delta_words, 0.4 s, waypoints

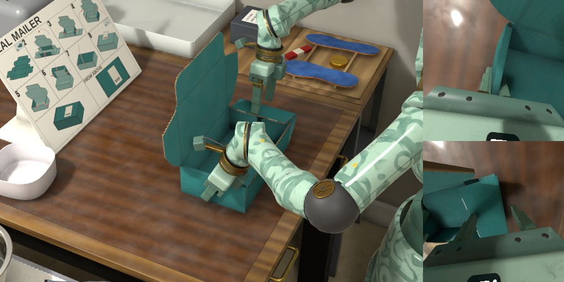R 118 1018 1408, -9 98 -17, 45 19 87, 76. L -16 1079 1144, -42 89 20, 44 1 90, 9. Base. Camera 1101, -1 63 78, 100 1 0

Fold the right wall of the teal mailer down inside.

R right 3 down 16 away 7 tipnear 14 tipleft 7 open 9 L left 1 down 7 away 1 tipaway 1 tipleft 1 close 2 B500500500
